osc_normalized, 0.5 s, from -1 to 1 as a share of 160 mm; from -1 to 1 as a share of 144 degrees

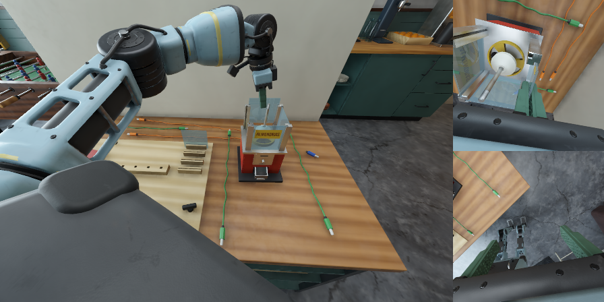R 378 -281 405, -1 1 -100, 0 -100 -1, 110. L 657 211 234, 11 -18 -98, 86 52 0, 2. Base. Head 32 45. Camera 154 43 521, 60 37 -71, 53 -85 0

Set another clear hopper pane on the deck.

[0.000, 0.000, 0.000, 0.000, 0.000, 0.000, -1.00, 0.002, -0.003, -0.139, 0.000, 0.000, 0.000, 0.72, 0.000, 0.000, 0.000, 0.000, 0.000]
